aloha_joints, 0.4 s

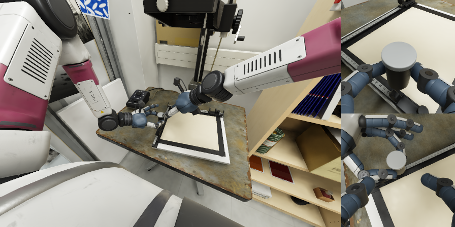R joints 132 -2 48 97 -2 -9 38, 502 190 186, 14 69 -71, 98 -20 0, 55, tips 0 -37 145, 23 103 129, 0 35 146, -23 103 129. L joints 134 27 -15 128 112 -65 -100, 507 250 106, 71 -59 -38, -66 -74 -8, 23, tips 0 22 144, 23 -78 145, 0 -19 146, -23 -78 145. Torso joints 219. Camera 144 33 510, 69 30 -66, 40 -92 0
[2.336, 0.470, -0.269, 2.241, 1.953, -1.135, -1.752, 0.18, 0.000, 0.022, 0.144, 0.023, -0.078, 0.145, 0.000, -0.019, 0.146, -0.023, -0.078, 0.145, 2.296, -0.038, 0.831, 1.697, -0.028, -0.165, 0.659, 0.44, 0.000, -0.037, 0.145, 0.023, 0.103, 0.129, 0.000, 0.035, 0.146, -0.023, 0.103, 0.129, 0.219]

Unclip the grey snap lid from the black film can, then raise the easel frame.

[2.336, 0.471, -0.269, 2.240, 1.953, -1.135, -1.752, 0.07, 0.000, -0.003, 0.133, 0.023, -0.079, 0.145, 0.000, 0.017, 0.126, -0.023, -0.079, 0.145, 2.203, -0.140, 0.822, 1.584, -0.025, -0.141, 0.657, 0.36, 0.000, -0.033, 0.145, 0.023, 0.102, 0.129, 0.000, 0.028, 0.146, -0.023, 0.102, 0.129, 0.219]
